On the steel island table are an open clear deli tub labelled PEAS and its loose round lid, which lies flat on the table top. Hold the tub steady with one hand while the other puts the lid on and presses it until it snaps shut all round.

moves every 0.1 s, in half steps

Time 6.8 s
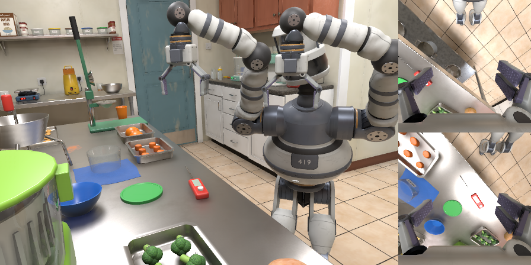C516 R488533476500600500593500464120e546508488 L564543458500600500593500464120e626512449

R500500500500500500460
R488512492494498501460
R468528483484492503460
R449546475474488505500
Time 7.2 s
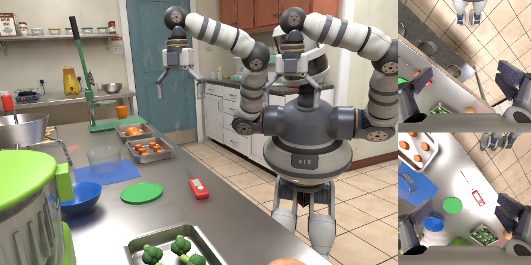C516 R484537473499600493595498467114e545508489 L564543458500600500593500464120e626512449

R440554468468486508500
R436558465464486507460e478502499
R438560464464486507460e470514483
R439562462464486507460e465522472
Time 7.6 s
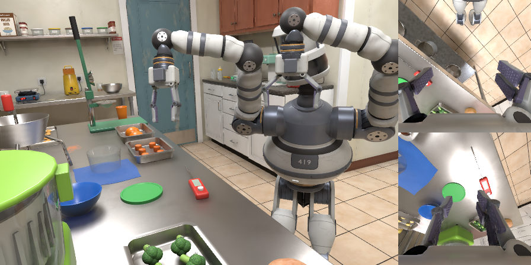C516 R471549466497595469597496478039e540509488 L564543458500600500593500464120e626512449

R440562459465486509460e460528470
R443562460465486509473e456524476
R446566458465486509500e452530476
R454566457465486509500e452528482
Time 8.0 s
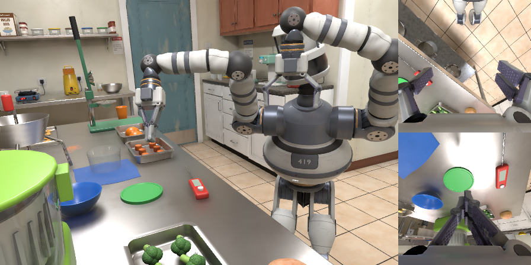C516 R461560459497586449599496488000e530514483 L564543458500600500593500464120e626512449

R460572454464486507500e450528487
R469566455467488508500e456522494
R479560459475490507500
R490552463485494505500
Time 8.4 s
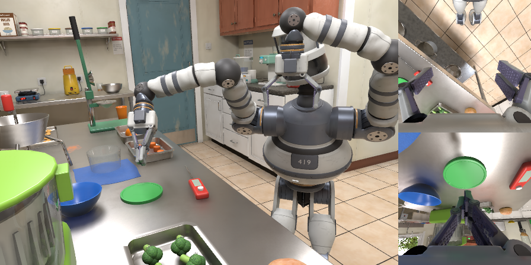C516 R455575449499572431600499498000e521519481 L564543458500600500593500464120e626512449

R496544467492498501500
R499530478
R500514491
hold
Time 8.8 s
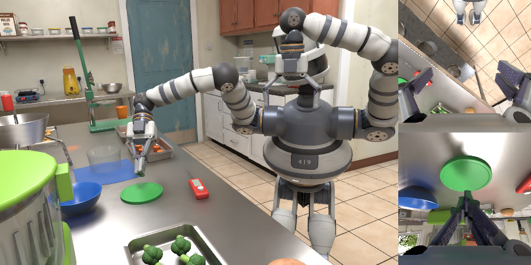C516 R454580445499571429600500498000e519522479 L564543458500600500593500464120e626512449

hold
hold
Re497484517
Re492468536
Re489460549
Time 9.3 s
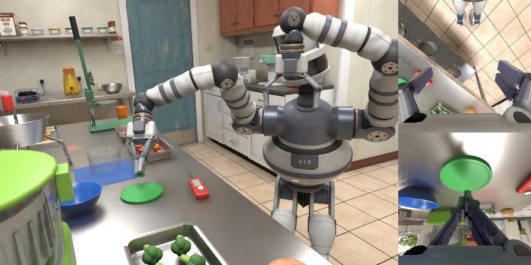C516 R454580445499571429600500498000e519519482 L564543458500600500593500464120e626512449

R499510492e485470544
R499532474501500502500e484492518
R499546468e486512493
R500538480e491514489
